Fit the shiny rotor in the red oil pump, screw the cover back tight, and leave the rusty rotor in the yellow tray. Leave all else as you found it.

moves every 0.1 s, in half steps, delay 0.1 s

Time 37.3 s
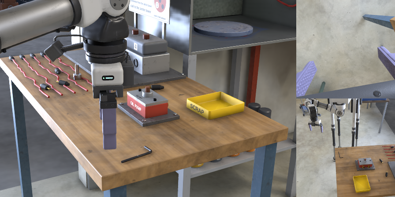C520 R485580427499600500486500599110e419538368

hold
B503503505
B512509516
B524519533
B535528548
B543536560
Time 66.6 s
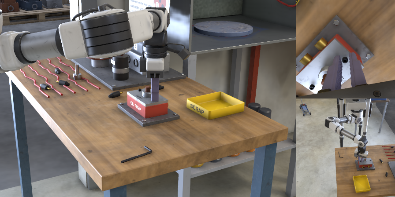C520 R508614555500600500464500407015e482544468

R500500500500624500500
R500500500499624502500
R500500500501626503500
R500500500502618501500e493476506
R500500500500576500500
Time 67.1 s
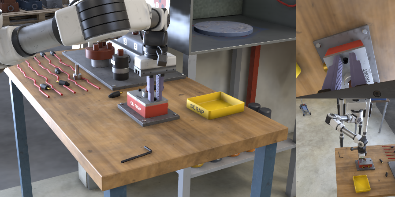C520 R508614555500600500401500486015e480536470

R499500502500532500500
hold
hold
R501500498500496500485
R500500500500494500500
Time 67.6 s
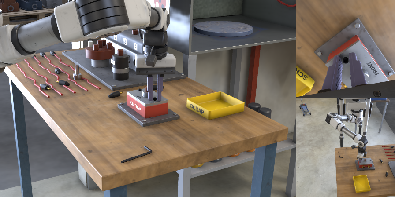C520 R508614555500600500400500491015e480535471

R500500500500486500500
R500500500500476500500
R500500500500452500500
R500500500500426500500
R500500500498400499500
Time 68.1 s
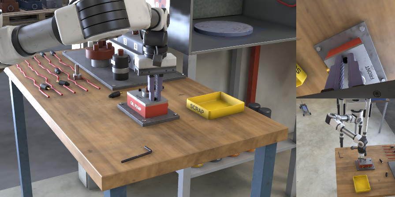C520 R508614555500600500409500459009e481538470

R500500500498384499500
R498500499500376500500
R499500497500374500500
R499500497500374500500
R499500497498374499500e507534494
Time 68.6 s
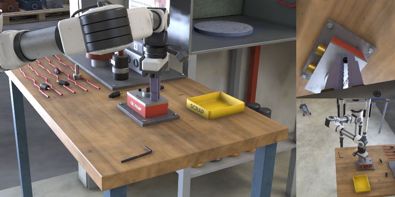C520 R508614555500600501492501400009e482544469

R499500497498374499500
R499500497498374499500
R500500496498374499500
R500498496498374499500
R500498496498376499500
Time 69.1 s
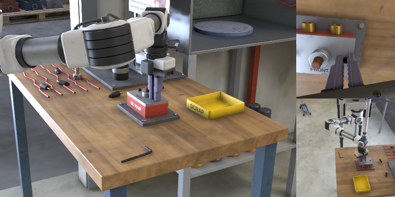C520 R508614556500600501586500449009e484551468

R500498496498376499500
R501498494498374499500
R501498494498374499500
R502498494498374499500
R502498494496376498500
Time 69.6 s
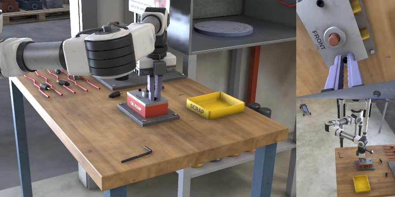C520 R508614556499600501584500554009e484555467

R502498494497376497500
R502498494499374497500
R502498494498374499500
R504498495498376499500
R504498495498376499500
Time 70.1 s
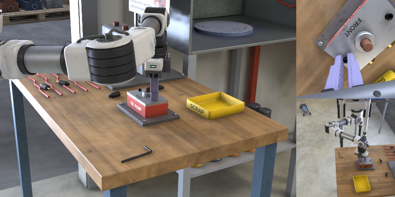C520 R507614556499600501489499599009e485559467

R504498495499374497500
R503498497499374497500
R503498497499384497500e502516501
R503498497499424497500
hold
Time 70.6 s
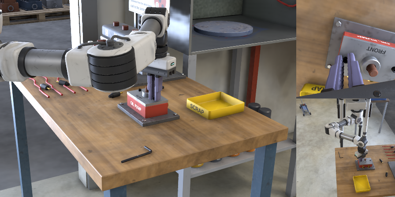C520 R508614555499600501411499546009e485562467

hold
R503498497498500499500
hold
hold
R500500500500500500500
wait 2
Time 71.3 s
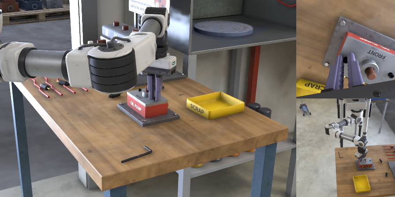C520 R508614555499600501410499543009e485562468

hold
R501500498500504500510
R503498497499508497506
R503498497499514497500
R503498497500524500500
R501500498500550500500
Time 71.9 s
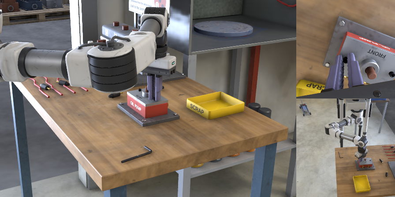C520 R508614555500600500413500549018e485562467

R500500500500576500500
R500500500500600500500
R500500500502616501500
R500502500502624501500
R500500500500626500500
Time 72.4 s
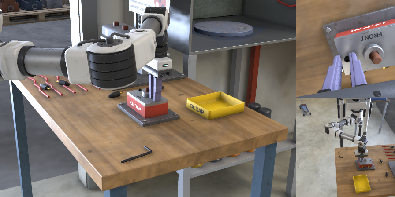C520 R508614555500600500485500599015e485559467

R500500500500626500500e499490502
R500500500502626501500
R500500500502626501500
R500500500502626501500
R499500502502626501500
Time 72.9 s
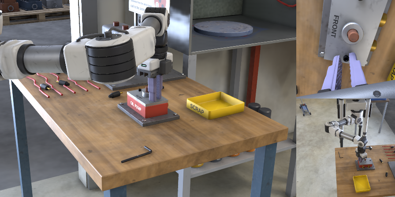C520 R508614555500600500575500566015e484556467

R500502500502626501500
R500500500500626500500e499486502
R500500500500626500500
R500500500502626501500
R500500500502626501500
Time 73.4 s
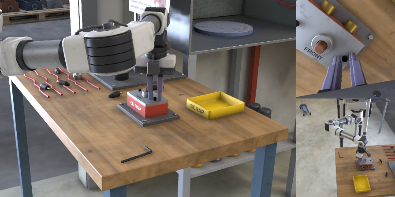C520 R508614555500600500592500462015e484552467

R500500500501626503500
R500500500499626502500
R500500500500626500500e497480503
R499500502500624500500
R500500500502624501500
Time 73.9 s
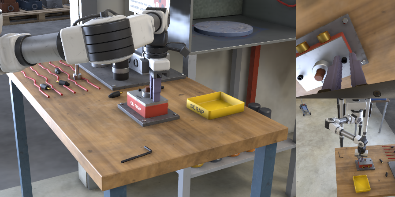C520 R508614555500600500496500400015e483547468

R500500500502626501500
R498500499500626500500
R500500500500626500500e495476507
R500500500500626500500
R500500500502618501500
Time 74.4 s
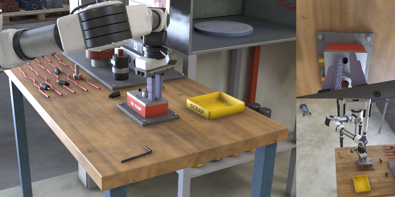C520 R508614555500600500414500449015e481540469

R499500502502576501500
R500500500500532500500
R500500500
R500500500
R500500500500498500485
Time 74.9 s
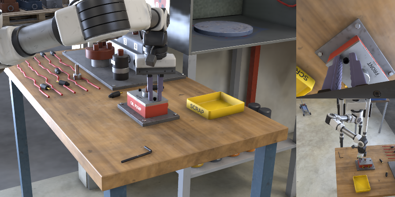C520 R508614555500600500400500493015e481537470

hold
R500500500500494500500
R500500500500486500500
R500500500500476500500
R500500500500452500500
